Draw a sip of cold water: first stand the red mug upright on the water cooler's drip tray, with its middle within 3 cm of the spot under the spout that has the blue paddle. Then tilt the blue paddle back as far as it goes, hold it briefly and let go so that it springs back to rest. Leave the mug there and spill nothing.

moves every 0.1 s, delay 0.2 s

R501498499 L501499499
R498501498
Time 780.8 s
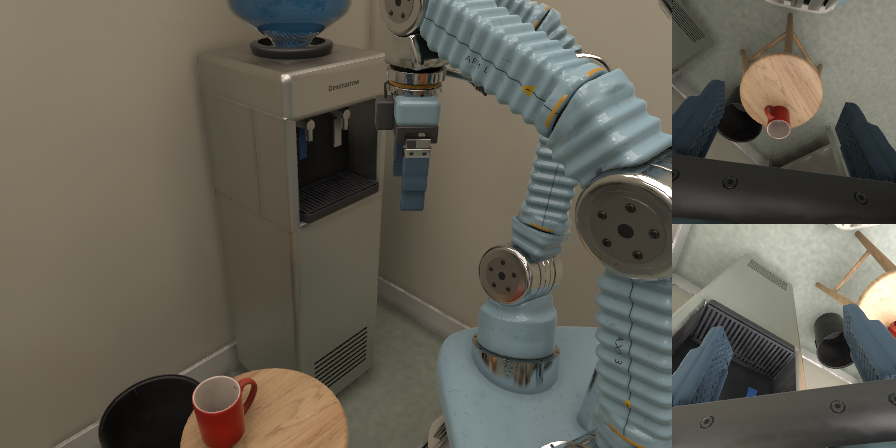C529 R537565484500600500499500400094e597547452 L524571402500600500499500400094e569548347

R494505496500500501500
R486513493500500502500
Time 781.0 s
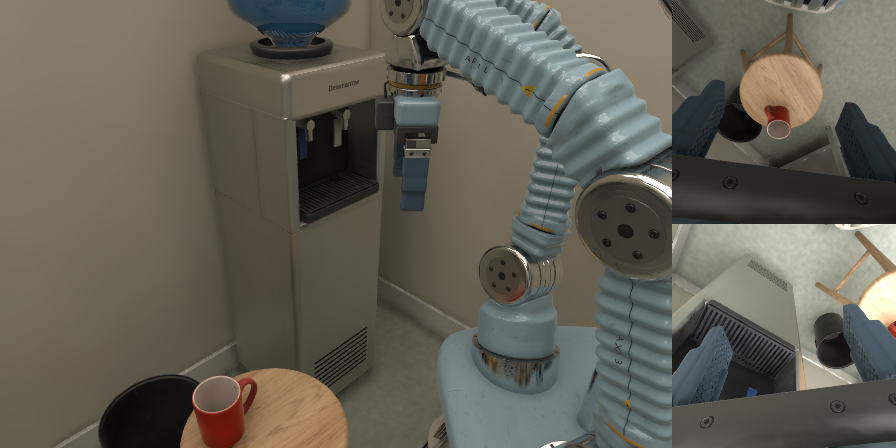C529 R536565484500600500499500400094e597547452 L524571402500600500499500400094e569548347

R477520490500500504500 L501498499
R467529486500500505500
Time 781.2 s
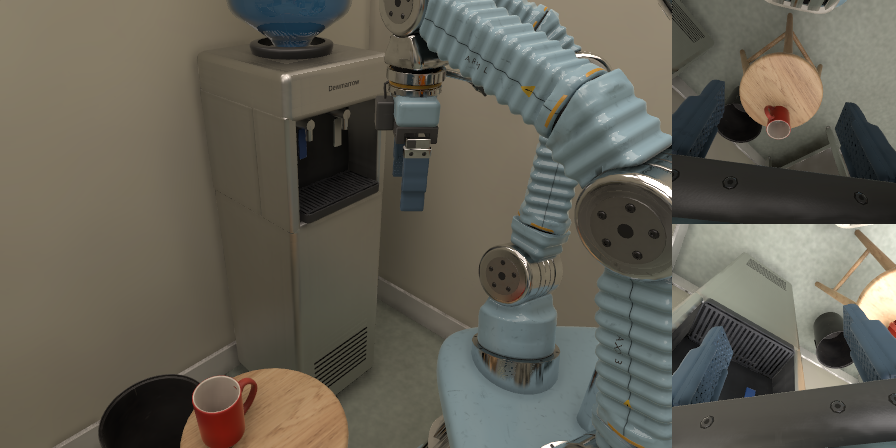C529 R534567483499600500499500400094e597547452 L524571402500600500499500400094e569548347

R461535483501500506500
R458538482501500506500
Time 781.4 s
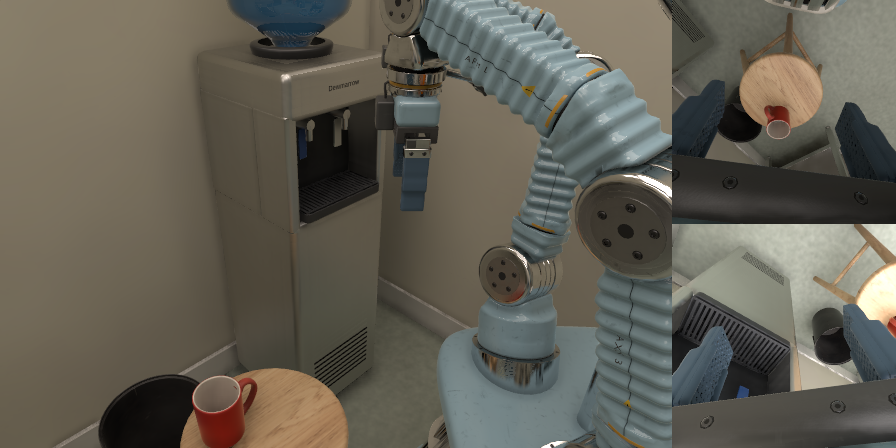C529 R528573481496600500499500400094e597547452 L524571402500600500499500400094e569548347

R457539482500500506500
R456539482500500507500
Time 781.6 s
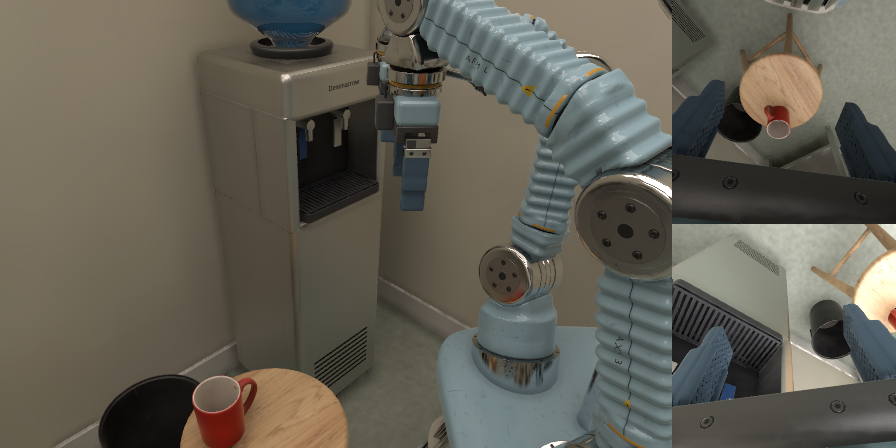C529 R520581477493600501499501400094e596547452 L524571402500600500499500400094e569548347

R456539482500501507500
R457539482500501507500e482502515
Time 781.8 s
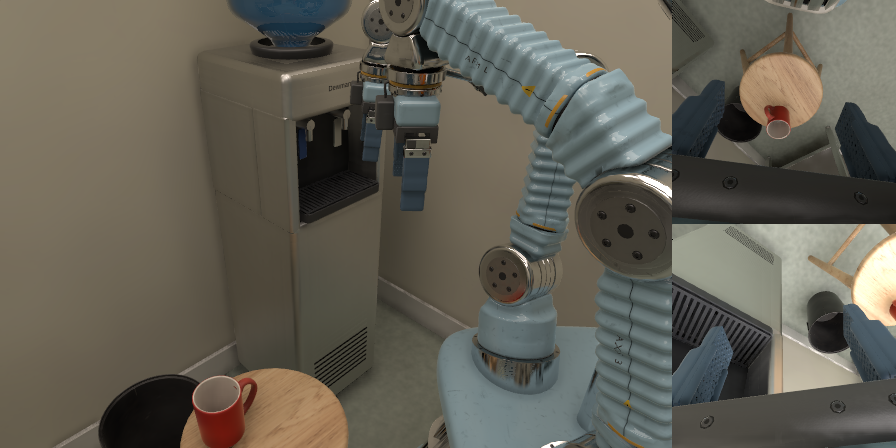C529 R509591473488599501499500400094e593547455 L524571402500600500499500400094e569548347

R456539482500500507500
R457539481500500507500
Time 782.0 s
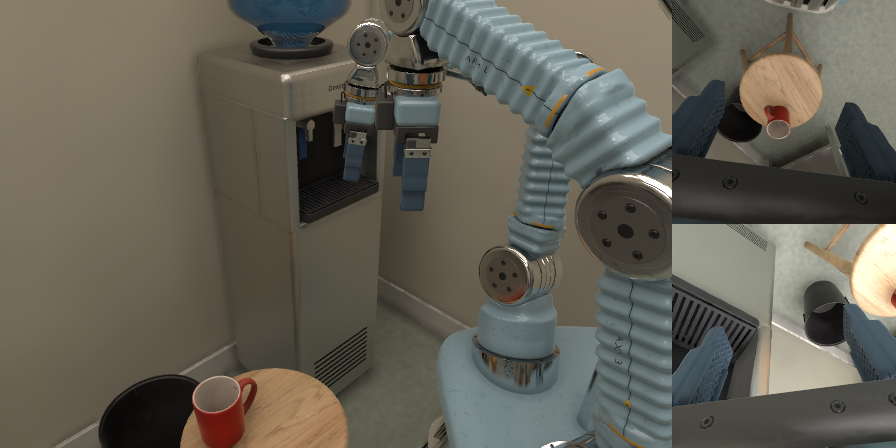C529 R502597470485599501498500400094e590547458 L524571402500600500499500400094e569548347

R457539480500500507500
R461537476500500508500
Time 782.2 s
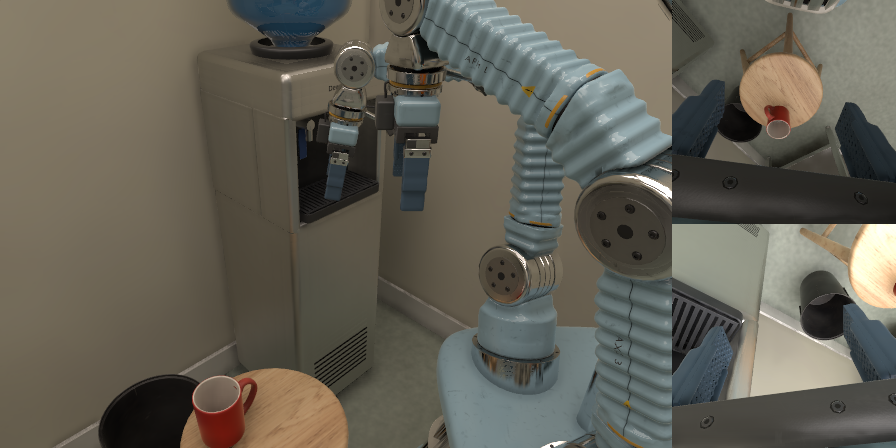C529 R494605467481598501499500400094e585548463 L524571402500600500499500400094e569548347

R465534471500500509500
R472531462500500511500
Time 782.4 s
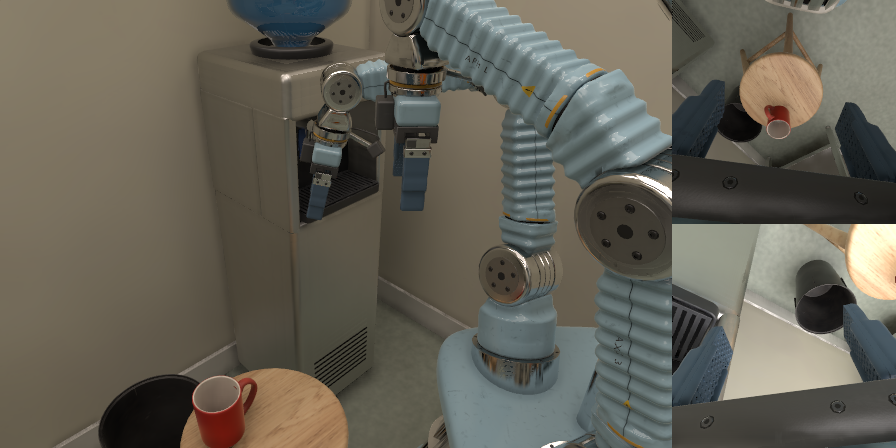C529 R486613463477597501498500400094e579551470 L524571402500600500499500400094e569548347

R478529455501501513500
R482527449501501514500
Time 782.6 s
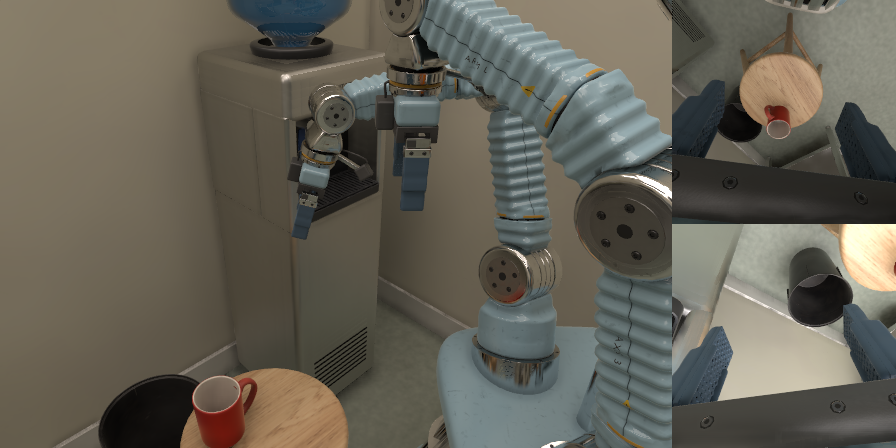C529 R480619456471596501498500400094e574553475 L524571402500600500499500400094e569548347

R485526447500500514500
R486526446500500515500
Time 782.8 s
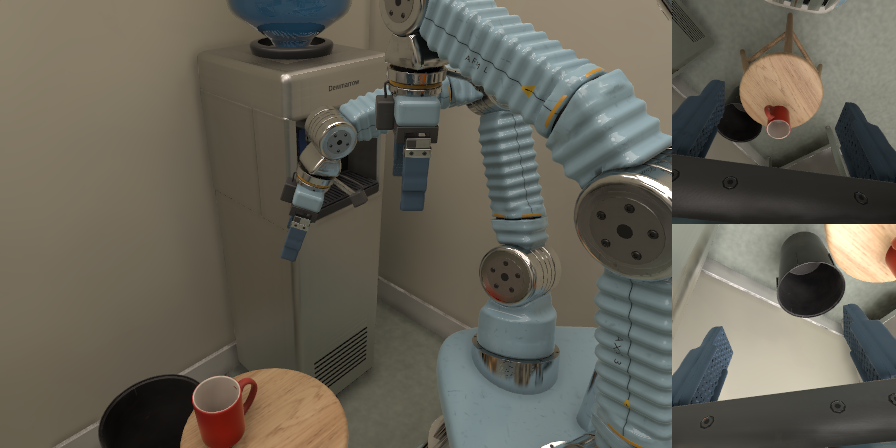C529 R477625446463593502497501400094e570554476 L524571402500600500499500400094e569548347

R487526445500500515500
R486525445500500515500e455514497
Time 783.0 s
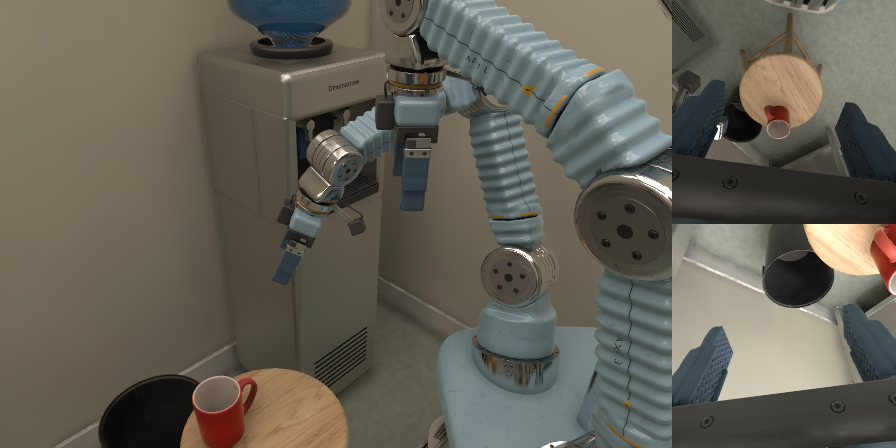C529 R473632433452588502497501400094e565556477 L524571402500600500499500400094e569548347

R486525445500500514500e449518491
R486525445500501514500e445520483
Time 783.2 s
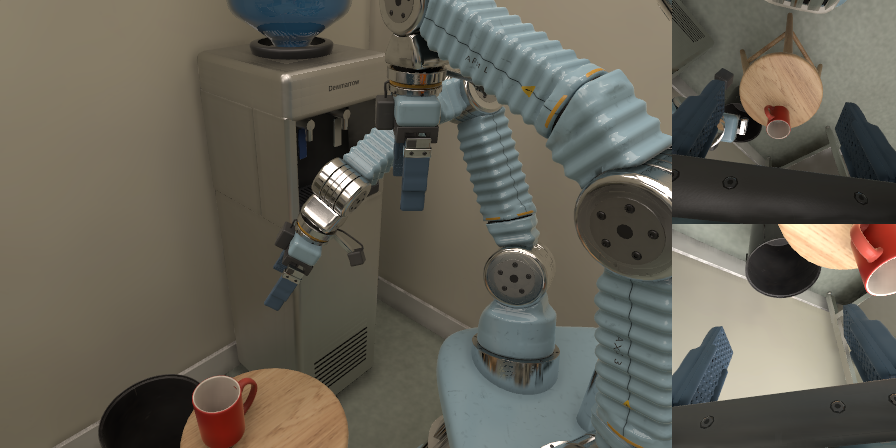C529 R471637423444583502497501400094e557558476 L524571402500600500499500400094e569548347

R487525445500501515500e445522474
R488522448500500514500e449523470
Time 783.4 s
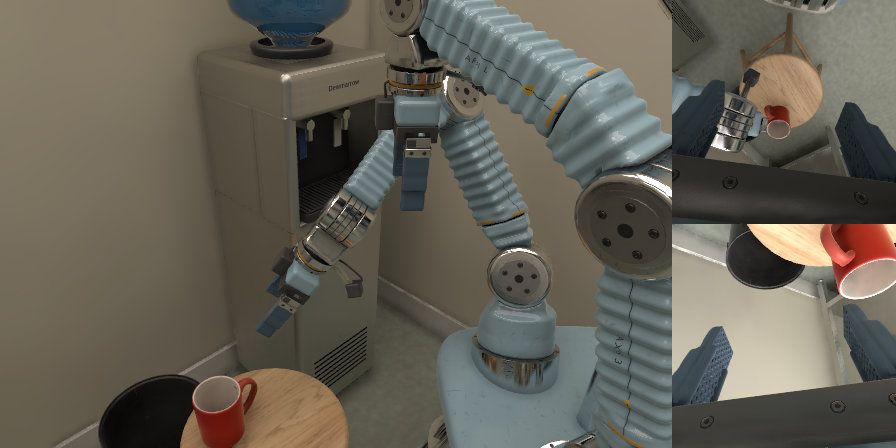C529 R469641415439579503496500400094e546562473 L524571402500600500499500400094e569548347

R489520453500500513500e455524468
R491515464500500510500e466521472
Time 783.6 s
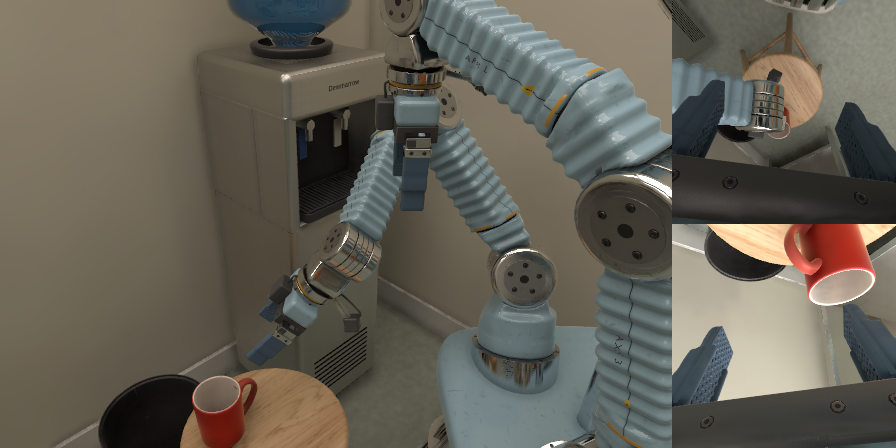C529 R467646404432573503496500400094e536567468 L524571402500600500499500400094e569547347

R494510476501500507500
R497504487500500504500
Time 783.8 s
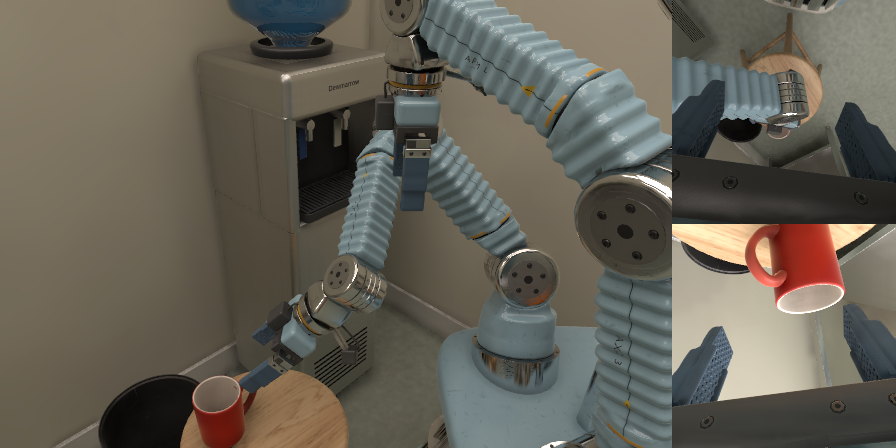C529 R465650397427568503496500400094e529571462 L524571402500600500499500400094e569548347

R499501494500500502500
hold
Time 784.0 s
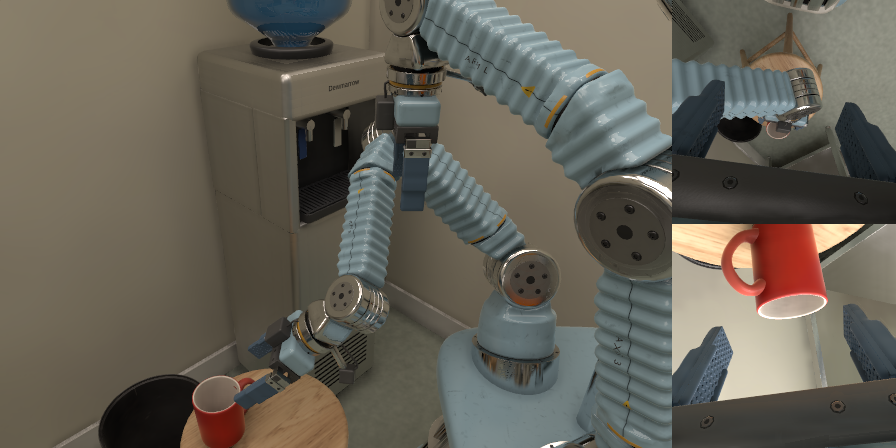C529 R464651393425566503495500400094e526573459 L524571402500600500499500400094e569548347

hold
hold
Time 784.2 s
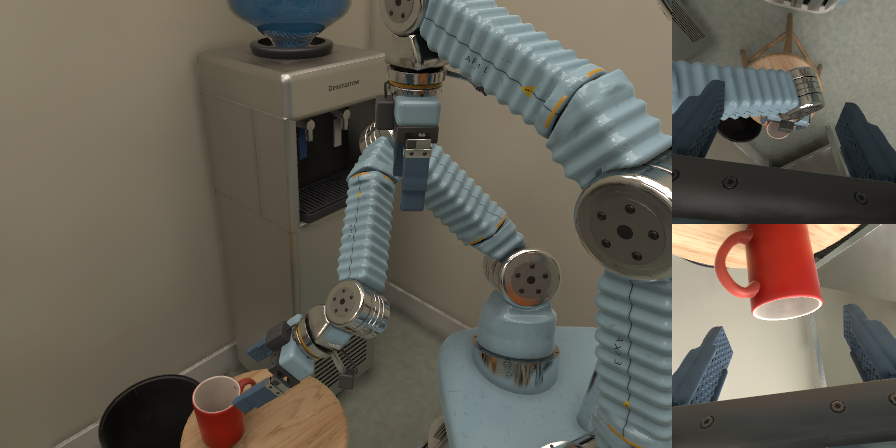C529 R464652393425566503495500400094e526573458 L524571402500600500499500400094e569548347

hold
hold
R501497500
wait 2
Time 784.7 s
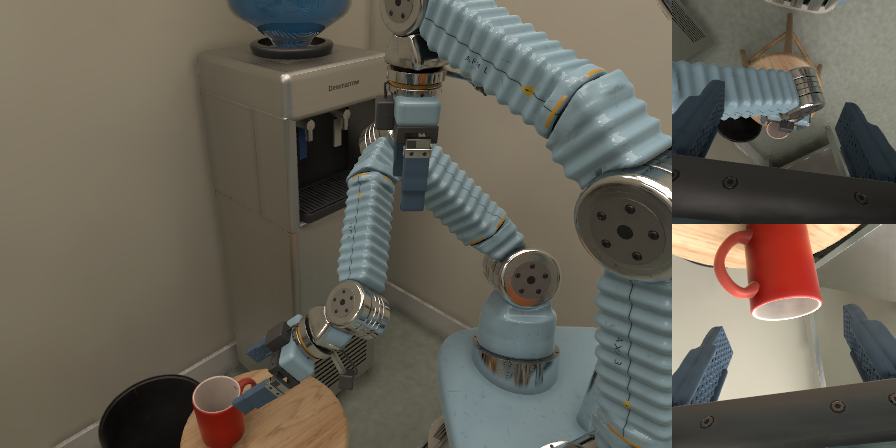C529 R464651393425566503496500400094e526573458 L524571402500600500499500400094e569548347

hold
R497501500
